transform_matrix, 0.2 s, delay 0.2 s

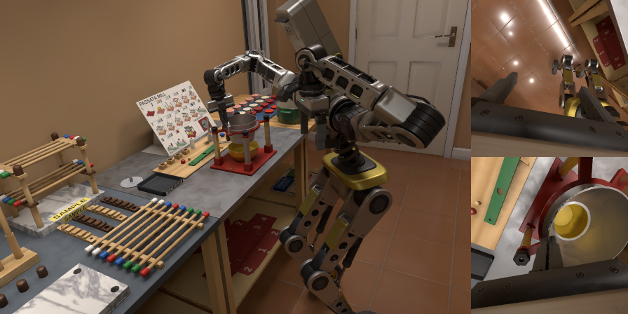R 356 -298 187, -13 0 -99, -99 1 13, 2. L 239 299 325, 0 0 -100, -8 -100 0, 110. Base. Camera 630 1125 709, -19 -89 -43, -96 25 -10
right matrix: -0.008 -0.991 -0.133 0.356 -1.000 0.008 -0.001 -0.298 0.002 0.133 -0.991 0.187; gripper: 0.002
left matrix: 0.997 -0.076 -0.002 0.239 -0.076 -0.997 -0.001 0.299 -0.002 0.001 -1.000 0.325; gripper: 0.110
base: 0.000 0.000 0.000

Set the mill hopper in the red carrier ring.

right matrix: -0.008 -0.990 -0.141 0.356 -1.000 0.009 -0.002 -0.298 0.003 0.141 -0.990 0.184; gripper: 0.018
left matrix: 0.997 -0.077 -0.002 0.240 -0.077 -0.997 -0.001 0.299 -0.002 0.001 -1.000 0.326
